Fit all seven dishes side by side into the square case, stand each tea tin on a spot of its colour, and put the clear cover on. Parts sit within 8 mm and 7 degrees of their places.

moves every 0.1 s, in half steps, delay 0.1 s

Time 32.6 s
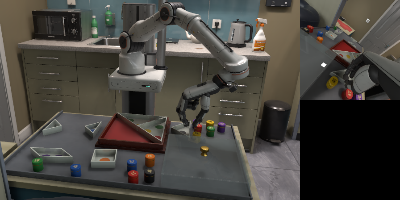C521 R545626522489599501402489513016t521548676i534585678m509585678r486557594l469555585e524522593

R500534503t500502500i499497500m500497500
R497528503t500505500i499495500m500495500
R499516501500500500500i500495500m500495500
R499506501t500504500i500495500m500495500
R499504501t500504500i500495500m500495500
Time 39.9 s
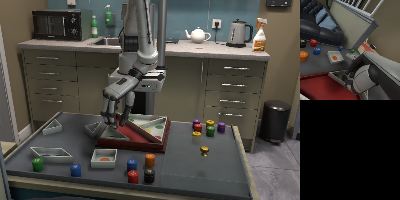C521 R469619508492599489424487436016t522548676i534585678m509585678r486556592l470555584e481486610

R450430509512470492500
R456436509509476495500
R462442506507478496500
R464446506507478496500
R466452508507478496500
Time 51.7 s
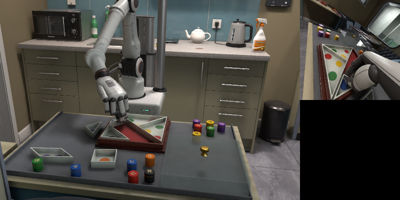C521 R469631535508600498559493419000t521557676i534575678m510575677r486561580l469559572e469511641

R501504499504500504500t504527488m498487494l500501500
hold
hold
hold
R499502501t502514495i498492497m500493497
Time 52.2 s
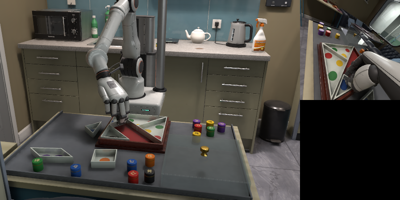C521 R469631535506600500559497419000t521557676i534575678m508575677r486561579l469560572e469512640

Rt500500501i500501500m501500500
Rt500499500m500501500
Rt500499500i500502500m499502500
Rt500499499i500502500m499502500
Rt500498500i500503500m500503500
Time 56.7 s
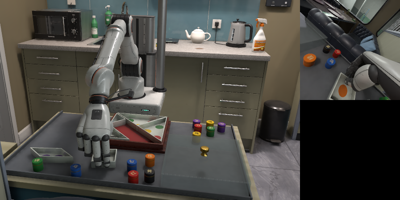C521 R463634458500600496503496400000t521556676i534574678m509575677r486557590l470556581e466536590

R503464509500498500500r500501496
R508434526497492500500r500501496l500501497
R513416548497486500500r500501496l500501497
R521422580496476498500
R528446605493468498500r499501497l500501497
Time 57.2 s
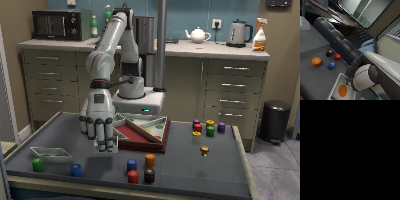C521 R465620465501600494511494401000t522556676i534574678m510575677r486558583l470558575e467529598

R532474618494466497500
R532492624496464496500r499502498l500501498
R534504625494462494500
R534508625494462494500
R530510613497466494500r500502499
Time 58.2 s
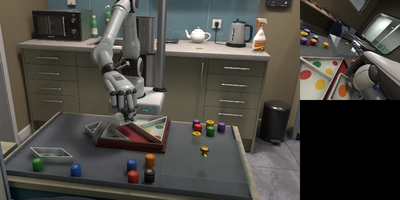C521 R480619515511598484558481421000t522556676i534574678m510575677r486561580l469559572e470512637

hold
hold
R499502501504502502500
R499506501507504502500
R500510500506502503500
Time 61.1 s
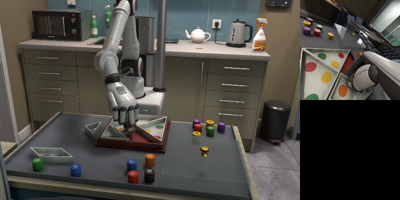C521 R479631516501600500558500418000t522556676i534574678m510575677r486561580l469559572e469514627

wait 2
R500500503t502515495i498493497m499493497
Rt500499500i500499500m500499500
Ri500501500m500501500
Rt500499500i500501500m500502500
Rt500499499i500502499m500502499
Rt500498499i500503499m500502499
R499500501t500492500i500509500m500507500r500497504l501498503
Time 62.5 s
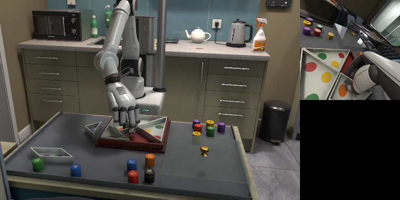C521 R479631516501600501558500418016t522548676i534585678m509585678r486558589l469556580e469514627

R490460504500494500500t500504499i499497499m500498499r500499504l501500504
R479462507500486500500t500502500i500498500m500499500r500500503
R459476512499470499500t500504499i499498499m500499499
R436492517496456496500t500507498i499496499m500497499r500501497l500501497
R415500520497444494500t500499500i500501500m500500501r500500501l500500501
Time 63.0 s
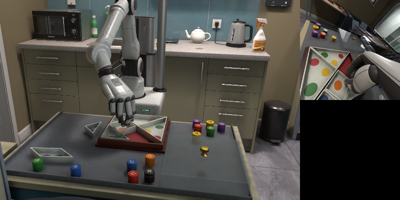C521 R473623518501600499570499429010t522552676i533582677m509583677r486557593l470556584e468514629

R403502523497436494500t500499500i501500500m500500501r500500501l500499501
R406508523499436493500t500495502i501503501m500502501
R412512520502440493500i500501500m500501500
R433512514502456496500
R462510509503474497500
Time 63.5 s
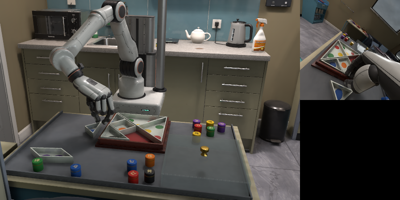C521 R449625523508600497597492478013t522549677i534583678m509584678r486557593l469555584e454522613

R481506507503486500500
Rm500499500
R501500501
hold
hold
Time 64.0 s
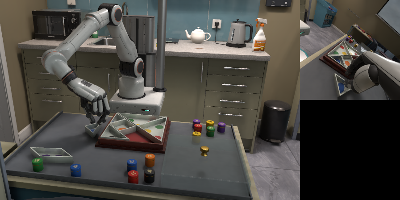C521 R445626523508600498599492486013t522549677i534583677m509583678r486557593l469555584e450525609

hold
R499504501
R499512501
R501526501
R501534501t500504500i500499501m500497500
R501528501t500506500i500497501m500495500
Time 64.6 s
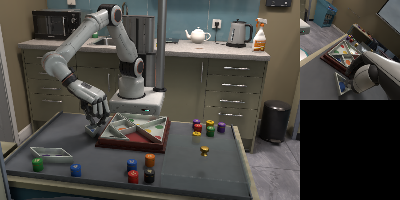C521 R445629523508600499599492486013t522549677i534583677m509583678r486557593l469555584e450526607

R500516503t500506500i500495500m500495500
R500508503t500506499i500494499m500495500
R500506503t500505500i500494500m500501501
R501504501t499500500i500495500
R501504501t500505498i499498499m500497499
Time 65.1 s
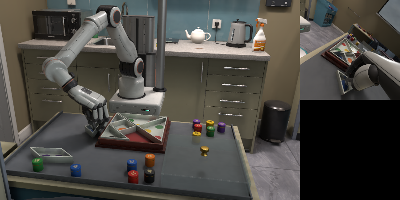C521 R445634523508600498599491486000t522555677i534577678m509577678r486557593l469555584e449527606

Rt501517493i498494496m499492496r500500497l501501497
Rt503528489i497489495m499488494r500500496l501501496
Rt503530488i497488495m499487494r500500496
R501502501m499487494r500500496l501501496
R501500501t503528488i497488495r500500496
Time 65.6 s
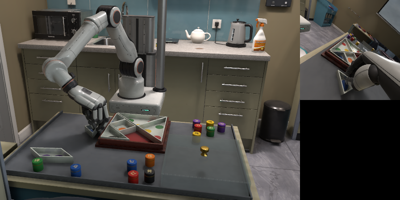C521 R445634523508600498599492486000t521557676i533576677m509576677r486557590l470556581e449528606

R503488503r500501496l501501497
R504470502500502500500r500501496l500501497
R510440499501510501500
R519420493501520504500r499501496l500501497
R536432488503538509500
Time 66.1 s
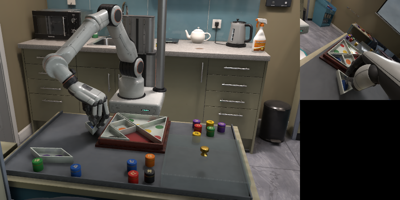C521 R446628523508600499598492483000t521557676i533577678m508576677r486558584l470558576e451525609

R551456484504554510500r499501497l500501498
R563478479504564507500
R566492476501568504500i498487495r500502499l500501499
R564498478499570501500
R561498480494568500500
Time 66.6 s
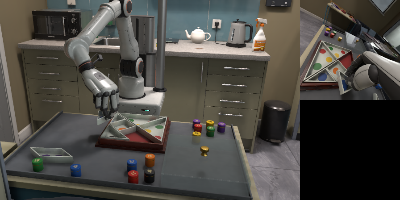C521 R460618518501600502578500437000t521557676i533577678m508576677r486559580l469559573e463516624

R557496482492564497500
R550496486489554497500
R544498488487548498500
R537500490487540498500
R531498492489534500500
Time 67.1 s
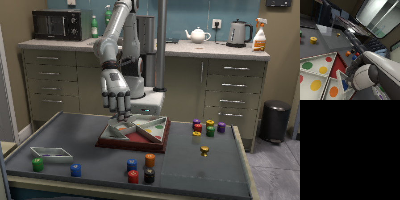C521 R474617513503600496532495405000t521557676i533577678m508576677r486560580l469560572e471512638

R527498494490530498500
R523498495492524500500
R516502496493518501500
R514502498494514500500
R513502499494512500500
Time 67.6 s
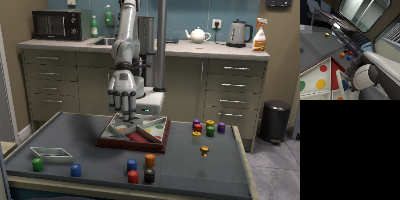C521 R481618510502599487506487401000t521557676i533577678m508576677r486560580l469560572e473511643

R511502497494512500500
R510502499496512498500
R509504497497510500500
R510504499497510500500
R510506499497512500500
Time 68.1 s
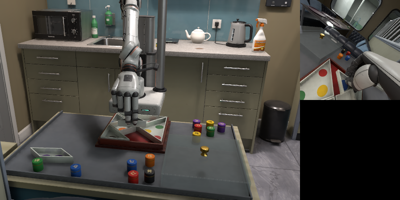C521 R484619509500598483496483402000t521557676i533577678m508576677r486560580l469560572e474511643

R510502499494512500500
R506500497496508501500
R504498499496504501500
hold
R499498501
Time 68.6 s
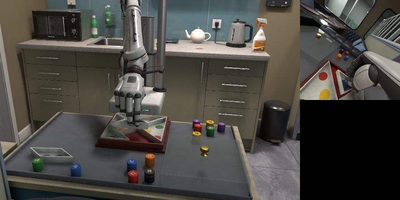C521 R487620508498598479488479403000t521557676i533577678m508576677r486560580l469560572e474511642

hold
hold
R499502501501498501500
R499504501500496503500
R499508501
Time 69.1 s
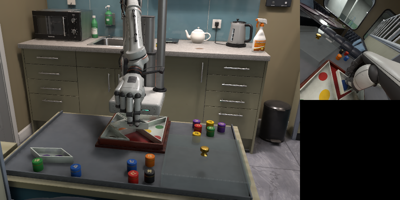C521 R487620508498598479488479403000t521557676i533577678m508576677r486560580l469560572e474511642

R499512501499500501500
R500512503
R501512504
R500510506
R500512506
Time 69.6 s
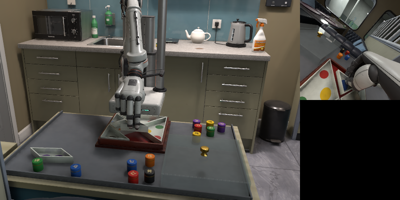C521 R487623508497598479489478403000t521557676i533577678m508576677r486560580l469560572e475511640

R500512506
R498512504
R497510503
R497512503t502527489m499487493r499501499
R496510501506500500500
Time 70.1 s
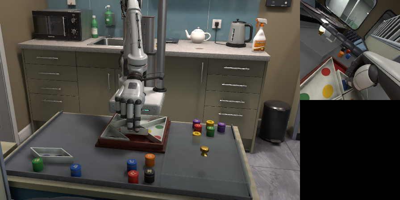C521 R487627509497598479490478403000t521557676i533577678m508576677r486560580l469560572e475512639

R496508498510500499500
R496506496511500497500
R496508496513500499500
R497506497513500499500
R499504499511500497500
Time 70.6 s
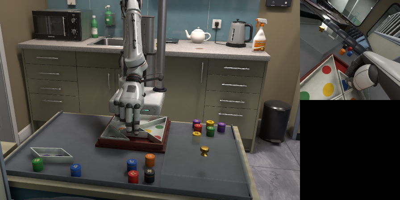C521 R486630509498599487489487401000t521557676i533577678m508576677r485561579l469560572e475512635

R499502499
R500500500503498500500
hold
hold
hold
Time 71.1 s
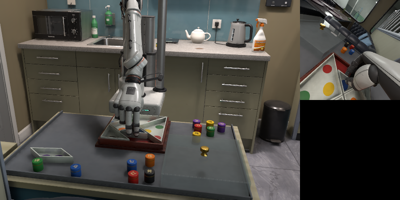C521 R486631508498600493490493401000t521557676i533577678m508576677r485561579l469560572e475513632

R499500501t501514495i499493497m500493497
Rt500501500i500499500m500499500
Rt500499500i500501500m500501500
Rt500499500i500502500m500502500
R500502503t500499500i500502500m500502500
Rt500498500i500503500m500503500
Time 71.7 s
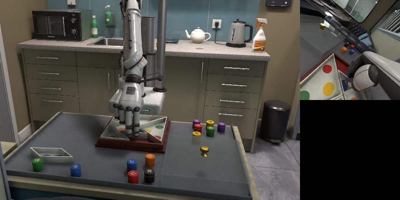C521 R486631508498600493490493401002t521555677i534578678m508577678r485561579l469560572e475513632

Rt500493500i500506500m500506500r500498505l501497503
Rm500506500l500498504
Rt500496500r500498510l501497508
R499496501l501499505
R499482501r500501505
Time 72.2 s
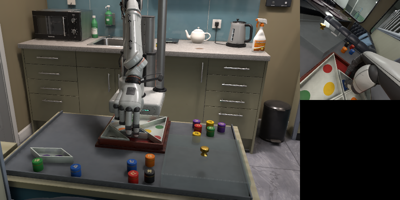C521 R486632508498600493490493401015t521548677i534585678m508584678r485558586l469557577e475513632

R496466498r500500503l501500502
R482458490l500500502
R464460479r500499502l500500502
R435474460501498499500r500499502l500500502
R411490444501496499500
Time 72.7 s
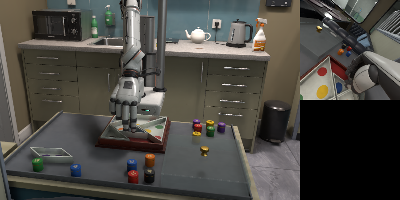C521 R482624506498600493490493401015t521548677i534585678m508585678r486558592l469556582e474512634

R393500434501496499500
R384500431500496500500l501499501
R380498429499494501500
R377498426497494500500m501500500
R373502422497496500500
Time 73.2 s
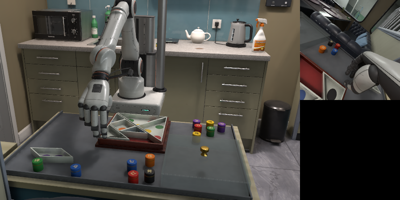C521 R454623488500600495495495400015t521548677i534585678m508585678r486557594l470555584e467518617

R375506423499496501500
R389508432499496501500
R405508444
R435506460497498503500
R461502476
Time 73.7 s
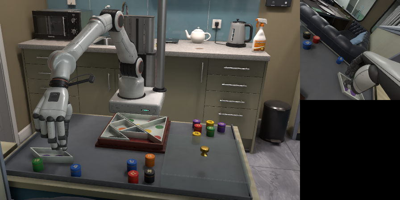C521 R423624468501600496499496400015t521548677i534585678m509585678r486557594l470555584e452533597

R485500490
hold
hold
hold
R500498503
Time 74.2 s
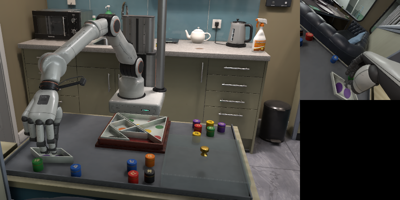C521 R418625464500600495499495400015t521548677i534585678m509585678r486557594l470555584e450537594

hold
R500500503
R501506501
R501516501
R501528501
R501532501t500505500i500496500m500496500
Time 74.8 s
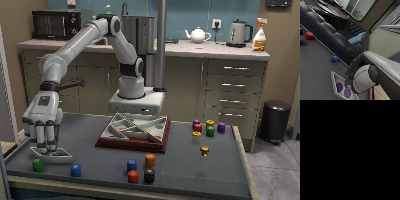C521 R418627464500600495499495400015t521548677i534585678m509585678r486557594l470555584e450537594

R501524501
R501512501t500505500i500495500m500495500
R499504501t500505500i500495500m500495500
R499502501t500505500i500495500m500495500
R501502501t500505500i500495500m500495500
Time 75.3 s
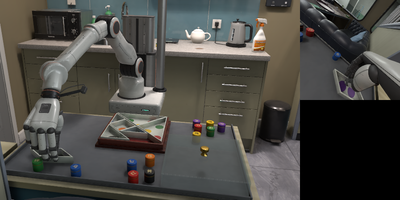C521 R418633464500600495499495400003t521554677i534579678m509579678r486557594l470555584e449538592

Rt500504498i500499499m499499499
Rt502515494i498494497m499494496r500500497l500501498
R500502503t503526489i497489495m499489494r500500496l501501496
Rt504529488i497487495m499487494r500500496
Rm499487494r500500496l501501496
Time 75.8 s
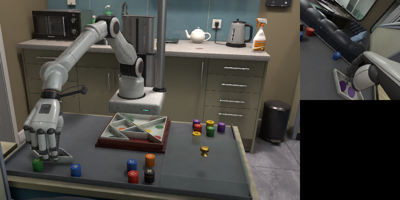C521 R418633464500600495499495400000t521557676i533577678m509577677r486557591l470556582e449538592

Rr500500496l501501497
Rr500501496l501501497
Rr500501496l500501497
hold
Rr500501496l500501497
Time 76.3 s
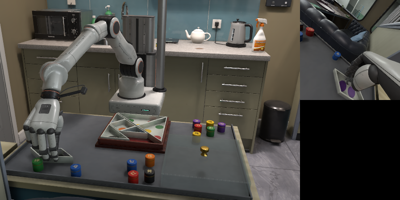C521 R418633464500600495499495400000t521557676i534576678m509576677r486558585l470558577e449538592

hold
Rr500501497l500501497
R501494501
R503484503r499502498
R508464503
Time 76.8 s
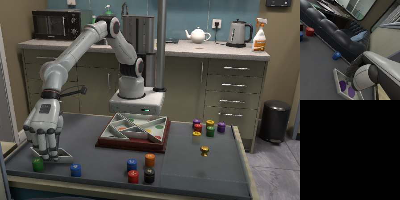C521 R418633464500600495499495400000t521557676i534576678m509576677r486559581l469559573e449538592

R521436508499500499500
R542420515
R566426526500504497500
R587448531
R602472535501504499500
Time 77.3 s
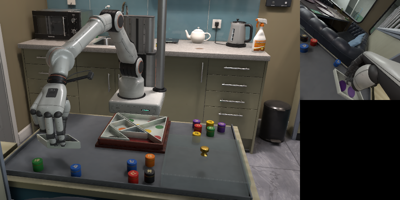C521 R427618467501600494498494400000t521557676i534576678m509576677r486560580l469559572e454530599

R608490538500506497500
R612496540500506497500
R612496540502504496500
R612498540502504496500
R611500541502504496500
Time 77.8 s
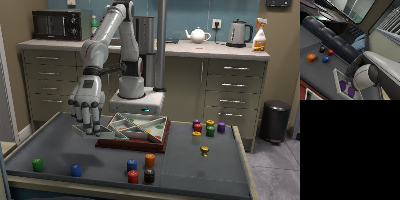C521 R457615478503600493493493401000t521557676i534576678m509576677r486560580l469559572e467520612

R611500541500504497500
R608502538500506497500
R597506535502506496500
R580510529502504496500
R556510521
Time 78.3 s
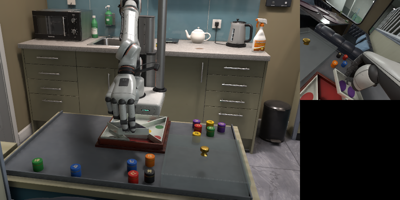C521 R486616488505600492487493401000t521557676i534576678m509576677r486560580l469559572e475516622

R536506515500502497500
R515502507
R504500504
hold
hold
